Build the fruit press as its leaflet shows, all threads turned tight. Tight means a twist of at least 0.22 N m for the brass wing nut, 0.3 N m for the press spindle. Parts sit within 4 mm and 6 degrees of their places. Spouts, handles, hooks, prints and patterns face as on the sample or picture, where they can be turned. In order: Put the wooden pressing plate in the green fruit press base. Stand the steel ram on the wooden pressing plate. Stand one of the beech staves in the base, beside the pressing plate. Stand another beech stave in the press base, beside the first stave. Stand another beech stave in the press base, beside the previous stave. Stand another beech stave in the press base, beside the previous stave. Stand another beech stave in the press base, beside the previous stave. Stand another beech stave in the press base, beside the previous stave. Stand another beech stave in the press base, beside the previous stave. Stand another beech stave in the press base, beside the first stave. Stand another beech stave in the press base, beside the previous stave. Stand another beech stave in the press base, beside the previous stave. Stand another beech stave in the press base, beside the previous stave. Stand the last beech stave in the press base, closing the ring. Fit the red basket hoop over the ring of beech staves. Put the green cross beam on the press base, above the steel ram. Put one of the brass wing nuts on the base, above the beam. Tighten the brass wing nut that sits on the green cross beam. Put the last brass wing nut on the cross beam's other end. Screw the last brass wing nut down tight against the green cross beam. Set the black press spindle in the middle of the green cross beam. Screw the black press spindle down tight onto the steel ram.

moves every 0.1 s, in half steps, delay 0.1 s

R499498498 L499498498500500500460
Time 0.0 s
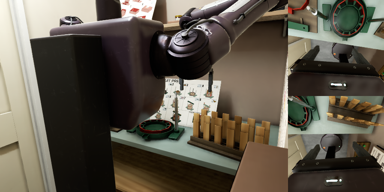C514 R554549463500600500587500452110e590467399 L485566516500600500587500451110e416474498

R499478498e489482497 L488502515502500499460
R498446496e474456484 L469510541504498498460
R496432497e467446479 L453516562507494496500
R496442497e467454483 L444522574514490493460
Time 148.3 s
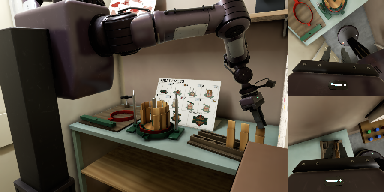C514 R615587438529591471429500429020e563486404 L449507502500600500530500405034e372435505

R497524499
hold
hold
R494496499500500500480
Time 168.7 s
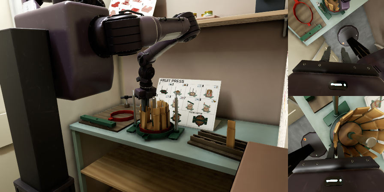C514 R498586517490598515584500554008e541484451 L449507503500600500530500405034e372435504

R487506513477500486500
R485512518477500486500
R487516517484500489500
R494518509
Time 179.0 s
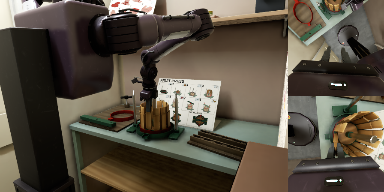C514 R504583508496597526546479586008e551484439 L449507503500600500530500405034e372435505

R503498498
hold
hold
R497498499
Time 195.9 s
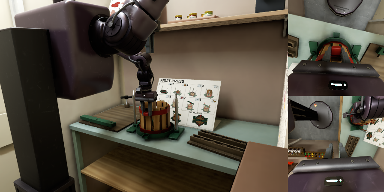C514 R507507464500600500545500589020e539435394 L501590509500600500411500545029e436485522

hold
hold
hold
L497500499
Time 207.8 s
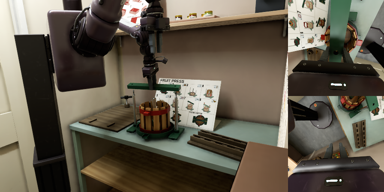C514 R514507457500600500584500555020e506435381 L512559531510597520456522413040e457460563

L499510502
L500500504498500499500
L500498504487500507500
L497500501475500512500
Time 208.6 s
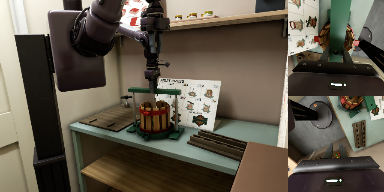C514 R514507458500600500584500555020e506435381 L512565532500600500455500411040e455466568

L497518496e512510495
Le508498493
L496496498
hold
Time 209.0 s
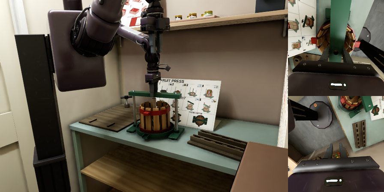C514 R514507457500600500584500555020e506435381 L512569531500600500455500411040e456467568

L496500498500500500511
hold
hold
hold
hold
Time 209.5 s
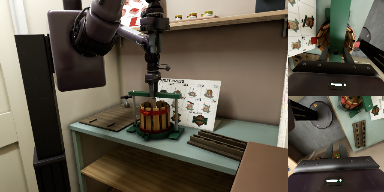C514 R514507457500600500584500555020e506435381 L512569531500600500455500411051e456468568

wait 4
L497498501
hold
L497500501
L497500501
hold
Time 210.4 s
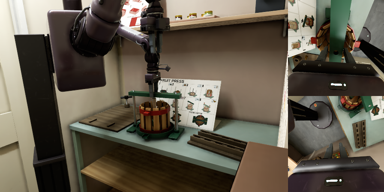C514 R514507457500600500584500555020e506435381 L512569532500600500455500411051e456468568

hold
L496466498
L495438504500500500481
L489434533
L480448562e452476517
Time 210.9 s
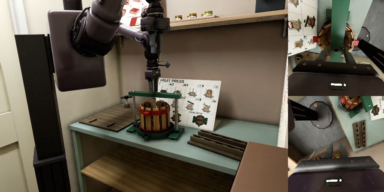C514 R514507457500600500584500555020e506435381 L512561533500600500455500411051e451463570

L471474584e444488524
L464500596e444504529
L460522599500502500500e445516530
L459534594500504500500e452522526
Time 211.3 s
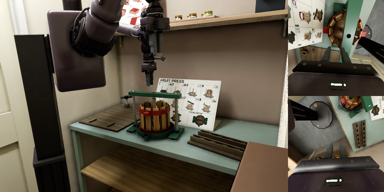C514 R514507457500600500584500555020e506435381 L505557552500600500454500411032e437463576

L456542585502504501500e454528525
L456548581502506501500e456544526
L456556578500506500500e460548524
L456558577501506498500e460548519
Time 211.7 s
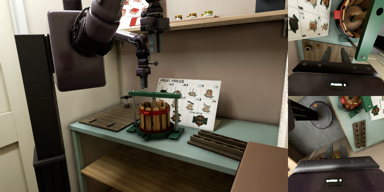C514 R514507457500600500584500555020e506435381 L496568571500600499451499413032e427472582

L460562574503506499500e466550516
L464566571502504501500e477556513
L467570569500504500500e486552509
L475572568500506500500e500542504
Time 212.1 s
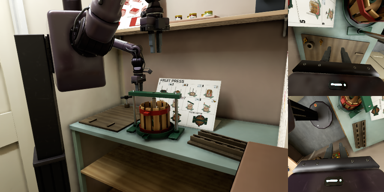C514 R513507458500600500584500555020e506435381 L488582588500600499448499415032e420483584

L487576566503506499500e521544500
L502580560503506499500
L522580553501506498500
L538576543501504498500
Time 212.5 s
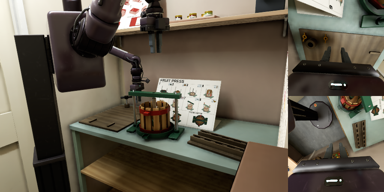C514 R513507458500600500584500555020e505435381 L486600603500600500444500417032e427492584

L538560530500504500500
L531540519
L519518508
hold
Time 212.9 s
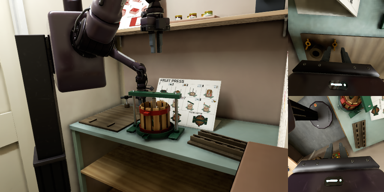C514 R514507458500600500584500555020e505435381 L494612609499600499442499419032e439500580

hold
hold
hold
hold
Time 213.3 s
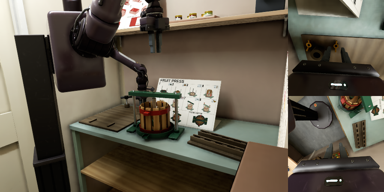C514 R513507457500600500584500555020e505435381 L494612609500600499442499419032e439499580

L502498496
hold
hold
hold
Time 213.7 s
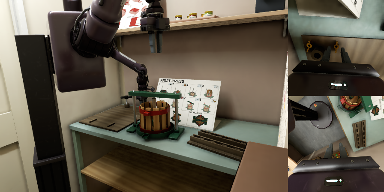C514 R514507457500600500584500555020e505435381 L494612609500600499442499419032e439500580

L500516496
L501534494
L499536493
L501524494
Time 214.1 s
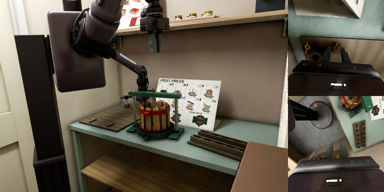C514 R514507457500600500584500555020e505435381 L494617609500600499442499419032e442503579

L499512497
L497502496
hold
L499496497503500499468
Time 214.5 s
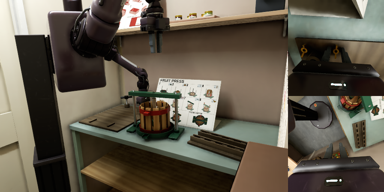C514 R514507457500600500584500555020e505435381 L495620608500600499442499419032e442505578

hold
L499498497500500500500
hold
hold
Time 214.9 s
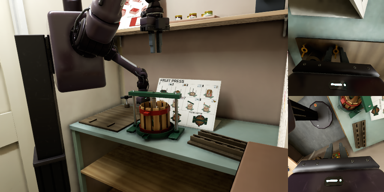C514 R514507457500600500584500555020e505435381 L495620609500600500442500419018e442505578

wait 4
L497498496
L495498497
hold
hold
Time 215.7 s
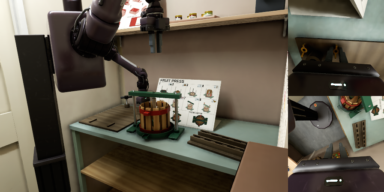C514 R514507457500600500584500555020e505435381 L494620609500600500442500419018e442504578

hold
L487464491
L474428481
L464412465e435438524
L459414446
